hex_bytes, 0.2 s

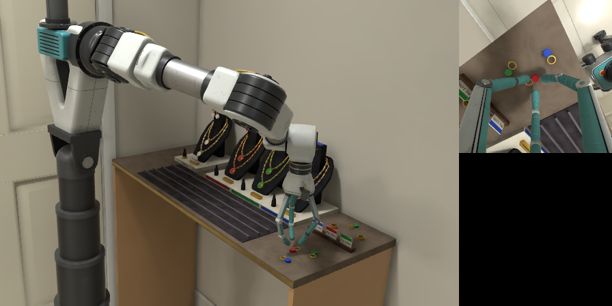R 207 689 1308, 0 100 0, -90 0 43, 26, tips 0 -19 200, 17 10 200, -17 10 200. Base. Camera 722, 1 32 95, 100 -4 0

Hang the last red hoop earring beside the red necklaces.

80780C8B87E78157E8DAA800800800800800800800800800800800800
